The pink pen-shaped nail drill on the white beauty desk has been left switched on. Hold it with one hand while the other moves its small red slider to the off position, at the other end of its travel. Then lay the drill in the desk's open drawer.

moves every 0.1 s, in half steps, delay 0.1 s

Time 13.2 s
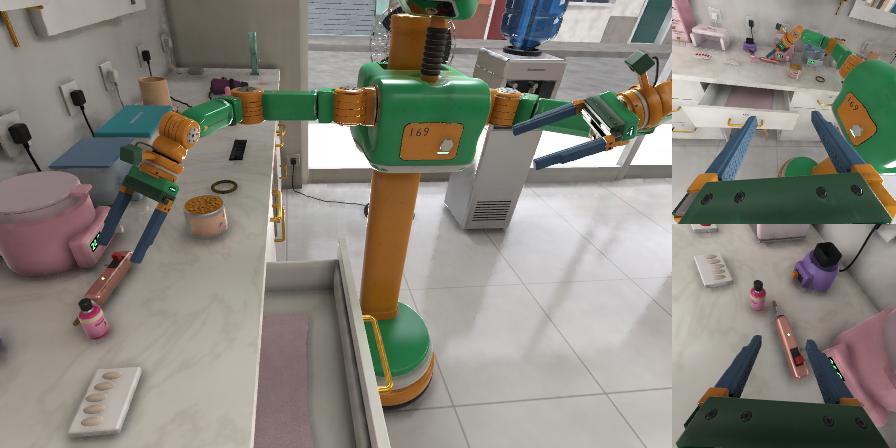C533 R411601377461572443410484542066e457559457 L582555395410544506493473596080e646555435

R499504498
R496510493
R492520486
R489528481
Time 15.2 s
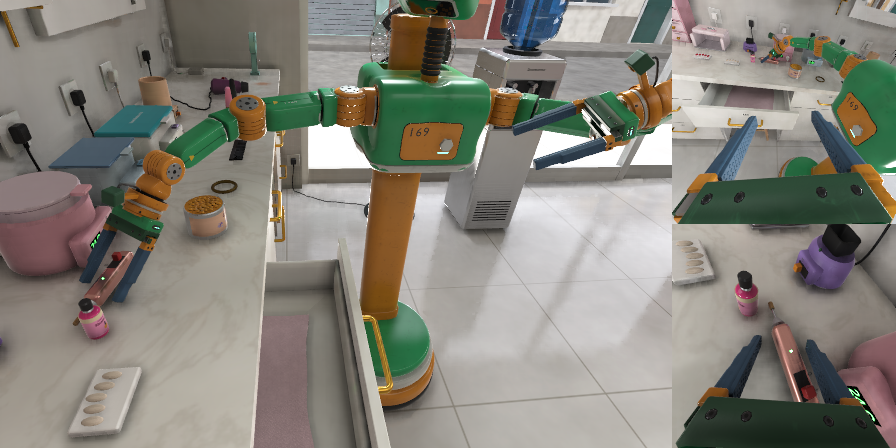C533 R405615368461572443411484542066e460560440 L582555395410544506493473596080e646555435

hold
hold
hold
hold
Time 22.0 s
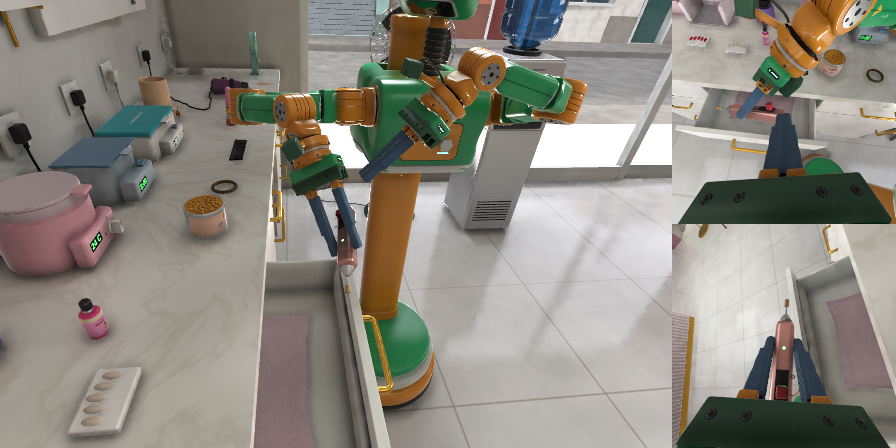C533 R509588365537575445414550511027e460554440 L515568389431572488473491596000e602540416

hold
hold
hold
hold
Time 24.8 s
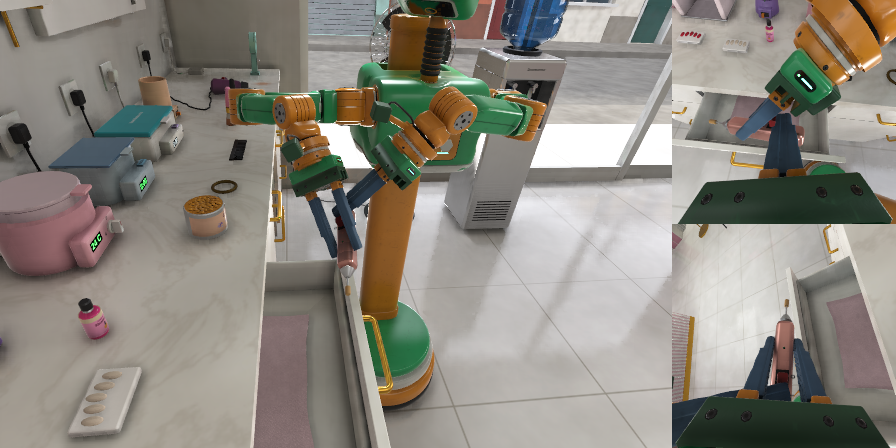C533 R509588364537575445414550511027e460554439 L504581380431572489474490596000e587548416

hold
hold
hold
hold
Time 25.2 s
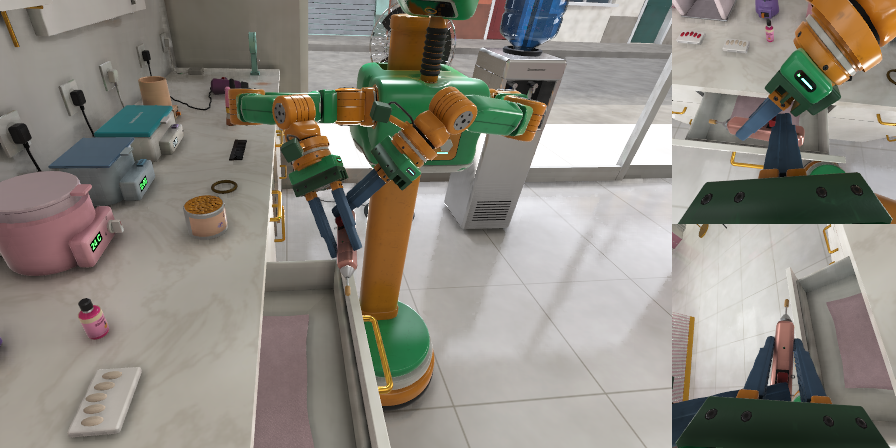C533 R509588364537575445414550511027e460554439 L504581380431572489474490596000e587548416

hold
hold
hold
hold
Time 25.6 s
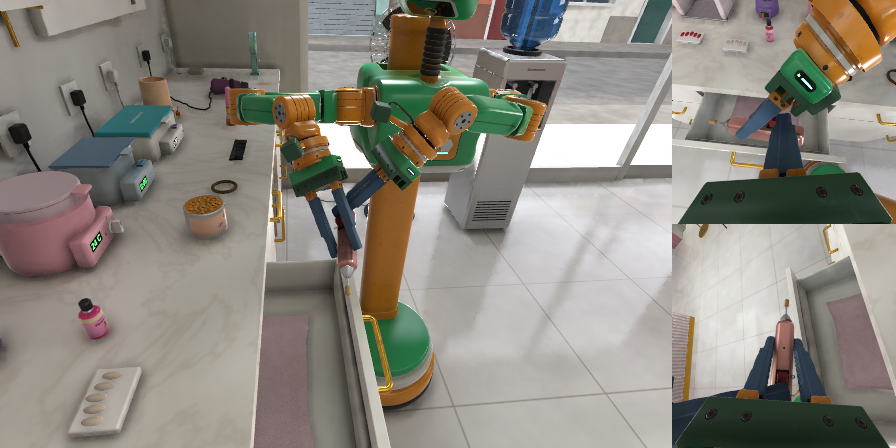C533 R509588364537575445414550511027e460554439 L504581380431572489474490596000e587548416

hold
hold
hold
hold
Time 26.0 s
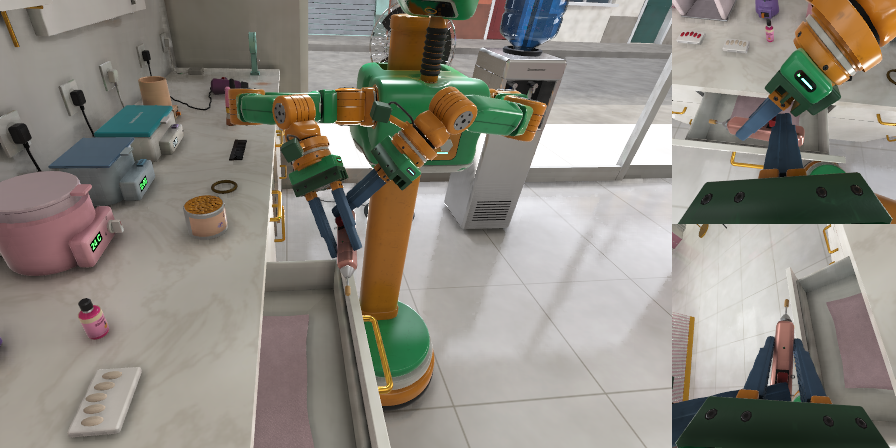C533 R509588364537575445414550511027e460554439 L504581380431572489474490596000e587548416

hold
hold
hold
hold
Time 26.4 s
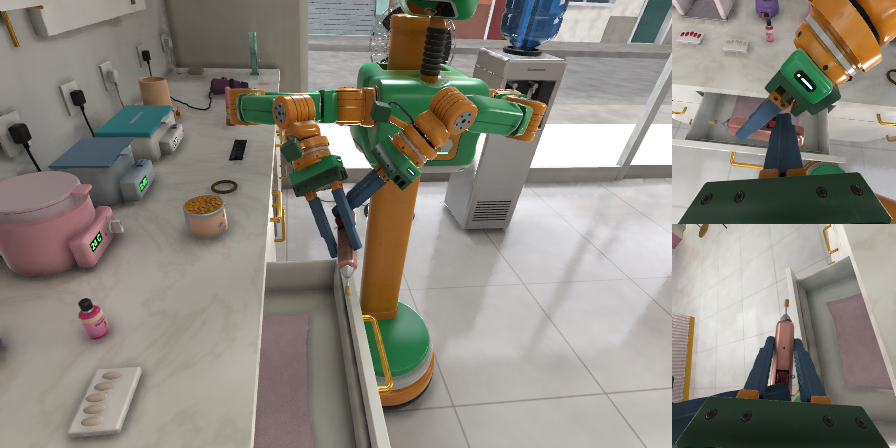C533 R509588364537575445414550511027e460554439 L504581380431572489474490596000e587548416

hold
hold
hold
hold
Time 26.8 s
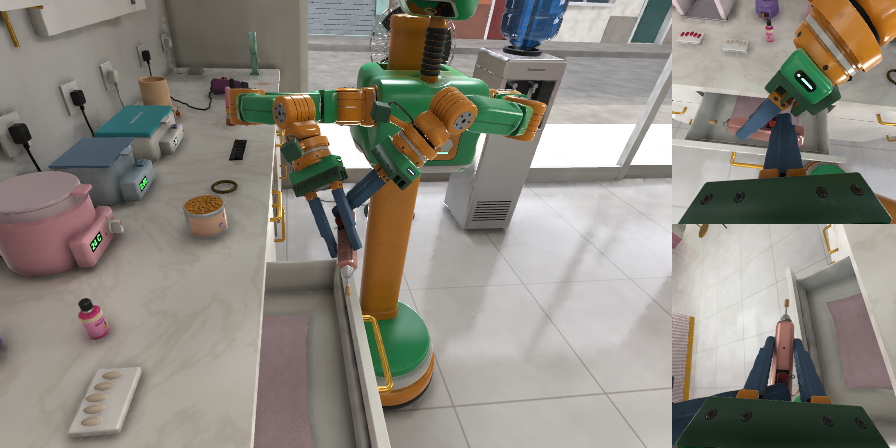C533 R509588364537575445414550511027e460554439 L504581380431572489474490596000e587548416

hold
L510492501
L519482505
R499502505499500503500 L535468512
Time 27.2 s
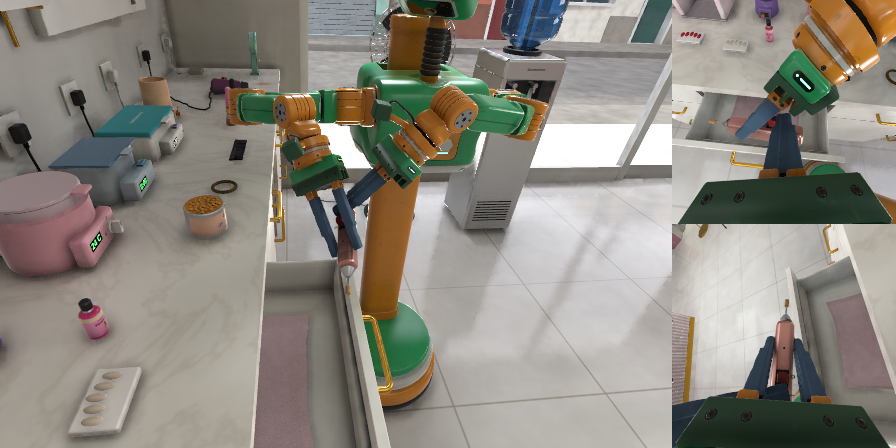C533 R509588365537575445414550511027e460554439 L505580380431572489474490596000e588547416

R494508501498498504500 L549458520
R487518494495496512500 L559456525
R478528487492494521500 L569462526500500500515
R472538480489492528500 L580470525
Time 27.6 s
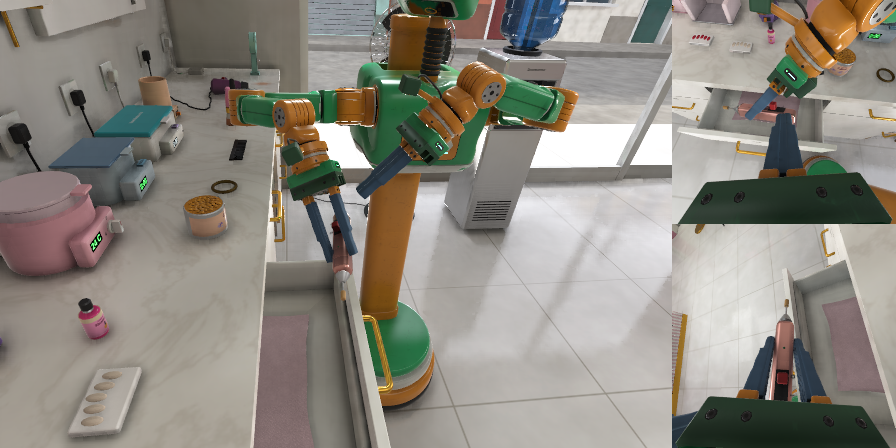C533 R507591363533576444411545508027e460554439 L516571383431571487473491596000e599543415

R466544478486492532500 L586478523502502499540
R463546478486492532500 L580484520502502499534
R463546478486492532500 L567488518502502499540
R466548478486492532500 L549490515502502499531
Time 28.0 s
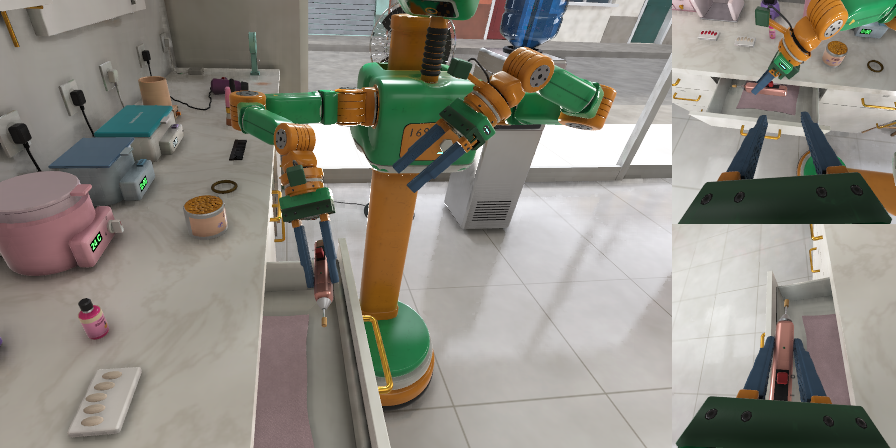C533 R499601358520576438403524498027e460556438 L533566387430571487473491596060e616542417

R468554482488492530500 L530494512
R473562486491494524500 L514498508
R482570490494496517500
R490582494494496510500
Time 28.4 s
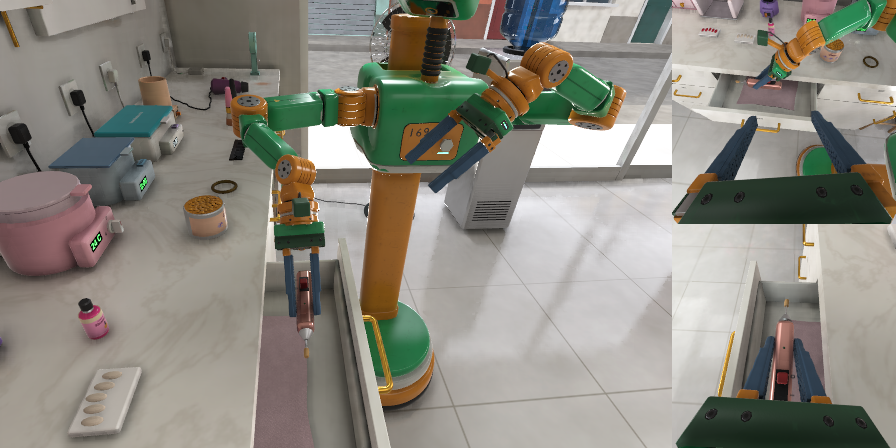C533 R492614354509574433400504492027e461559436 L538565388431571488474491596080e622542418

R495592499497498507500 L504500502
R499598503
R502600503e522538471
R503592505e525540471
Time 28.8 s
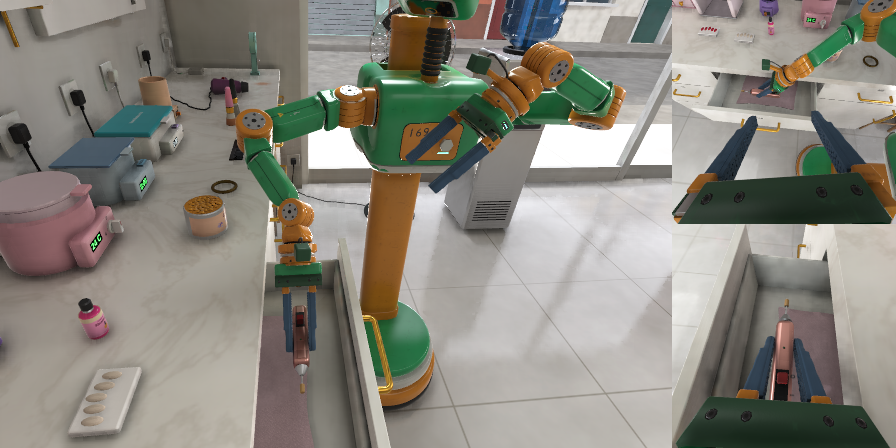C533 R491635352507573432400500490027e464565432 L538565388431571488474491596080e622542418

R501580506e522544482
R502562508e518544491
R504544507e514540501
R503528505e510530506
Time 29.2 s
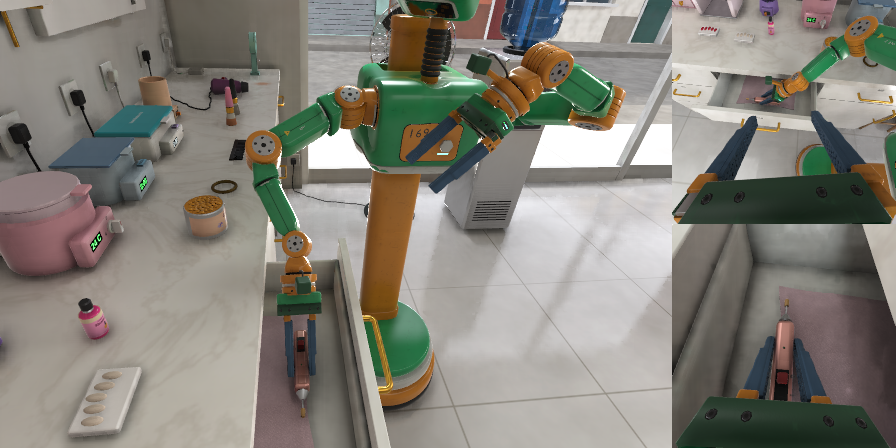C533 R491651353507573432401500490027e468574428 L538565388431571488474491596080e621542419

R500516504e507520503
Re503510501
hold
hold
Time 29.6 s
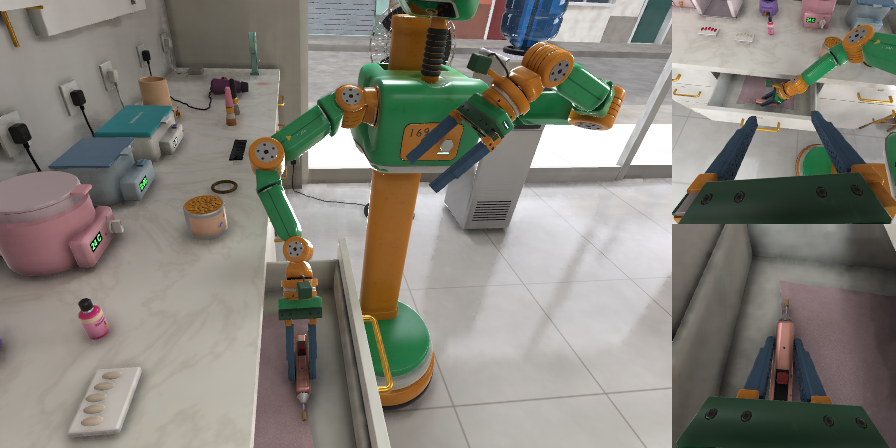C533 R491653353507573432401499490027e470578429 L539565389431571488474491596080e621543418

hold
hold
hold
hold
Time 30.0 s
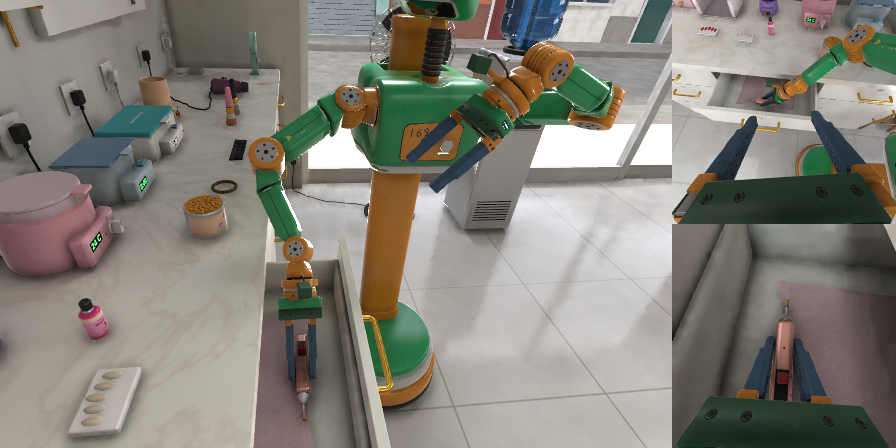C533 R491653353507573432401499490027e470578429 L538565389431571488474491596080e621543418

L497500499
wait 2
L501500502
hold
R501506502500500500510
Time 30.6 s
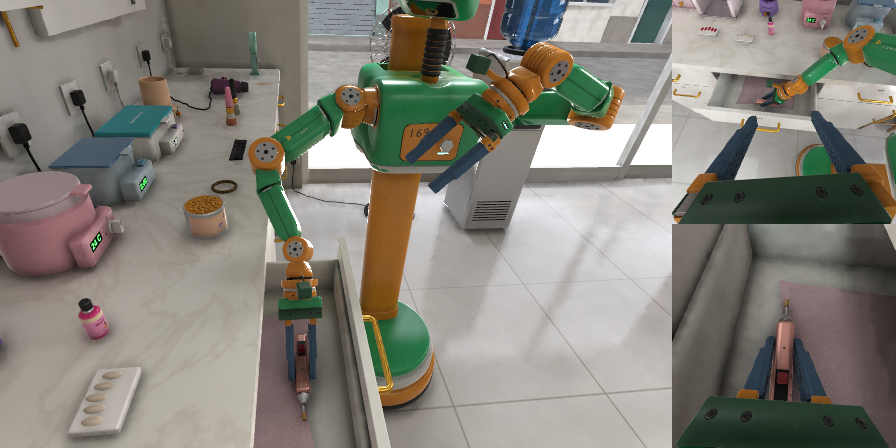C533 R491653353507573432401499490027e470578429 L538565388431571488474491596080e621543418

R501502502500500500509
R500498500500500500510
hold
R502496503
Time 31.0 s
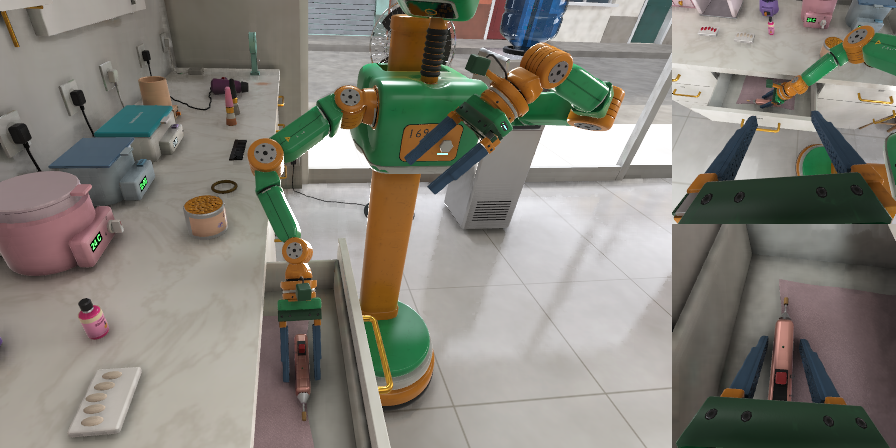C533 R491654353507573432401499490045e470579429 L538566388431571488474491596080e621543418

hold
R502494503
R501484506
R501468509
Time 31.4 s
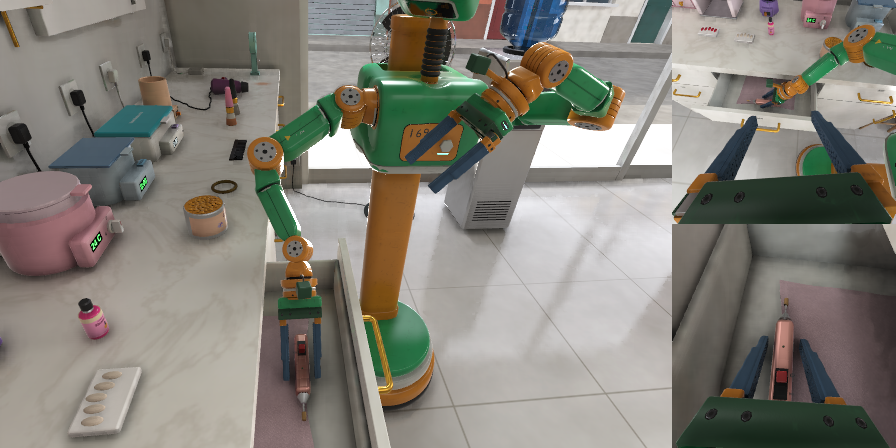C533 R491653353507573432401499490045e469578429 L538565388431571488474491596080e621542418

R499452514
R500436519
R499424517
R499414514
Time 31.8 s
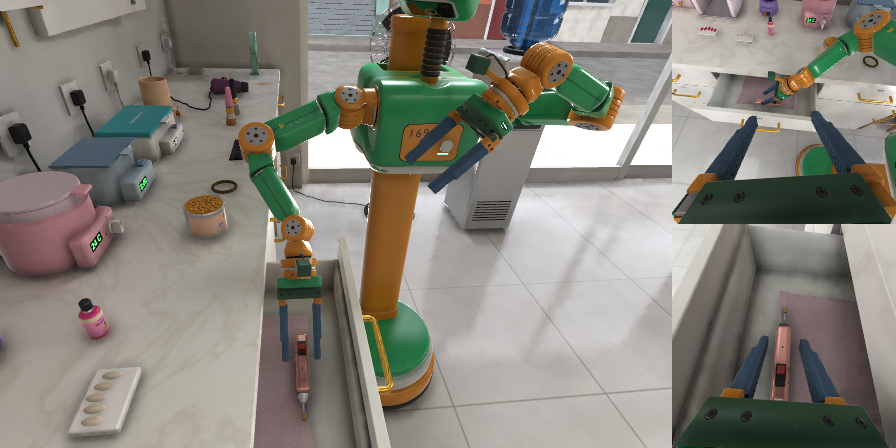C533 R491641356506573432401499490045e465572433 L538565388431571488474491596080e621543418

R501408513
R501406513500500500505
R501406513
R502410511499498498519
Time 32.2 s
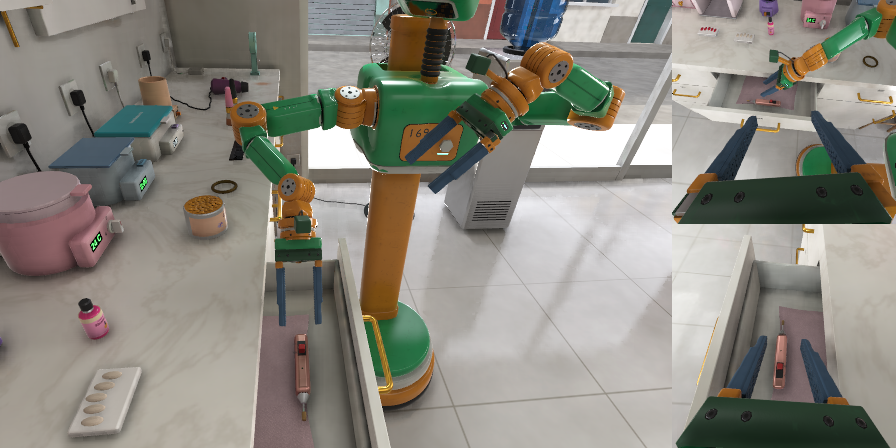C533 R491621359506573432400499490051e460564440 L538565388431571488474491596080e621543418

R502418511
R501436509500500500512
R501458506
R502478503
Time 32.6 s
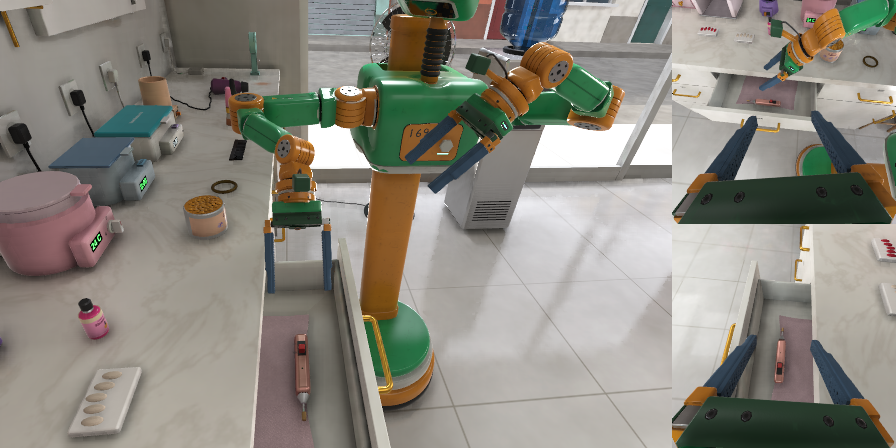C533 R490605361507573432401500490080e459560444 L538565388431571488474491596080e621543418

R501490502
hold
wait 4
R500500500
hold
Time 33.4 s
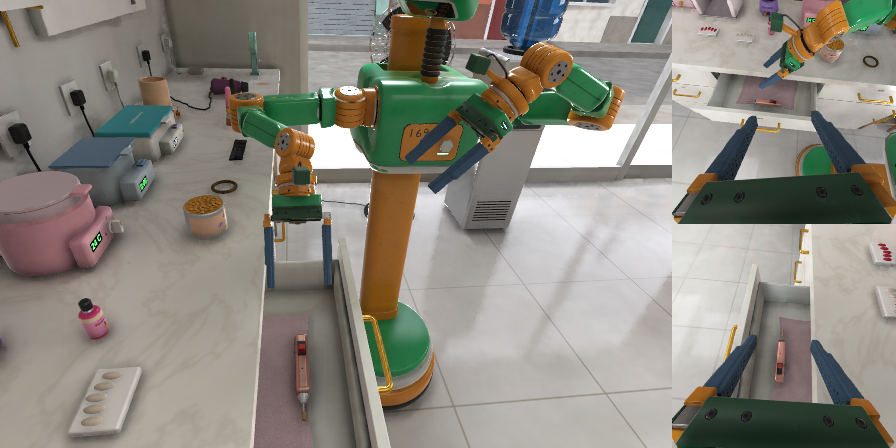C533 R490603361507573432401500490080e459559444 L538565388431571488474491596080e621543418

R501498502
hold
hold
hold
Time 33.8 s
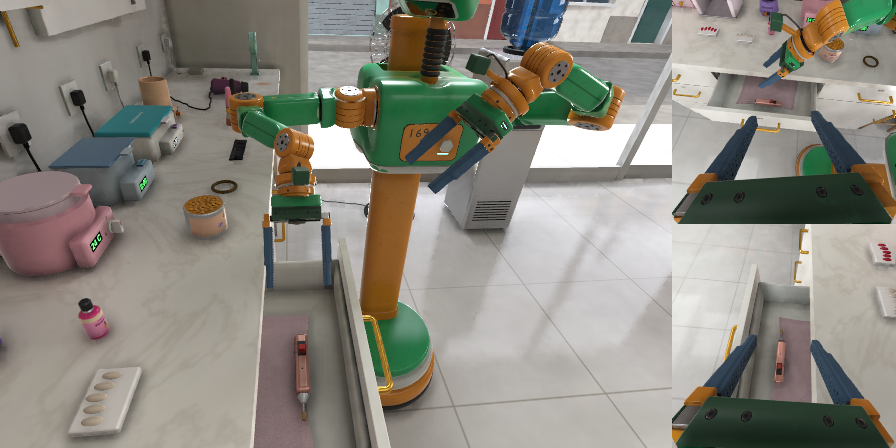C533 R490603361507573432401500490080e459559444 L538565388431571488474491596080e621543418

hold
hold
hold
hold
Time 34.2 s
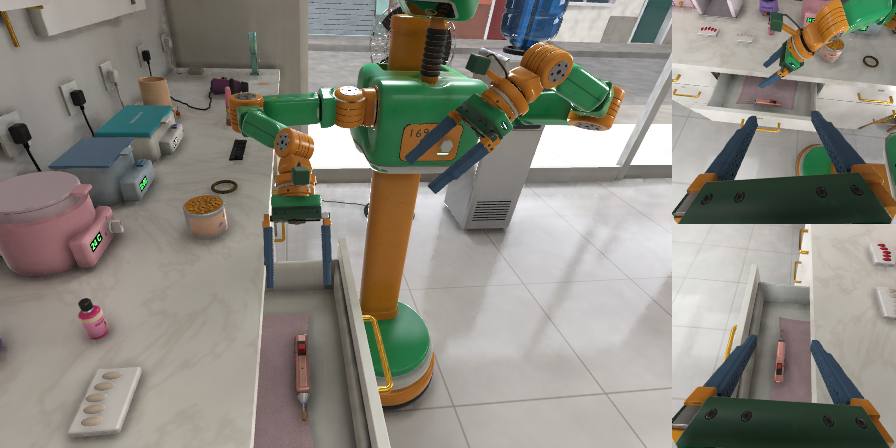C533 R490603361507573432400500490080e459559444 L538565388431571488474491596080e621543418

done
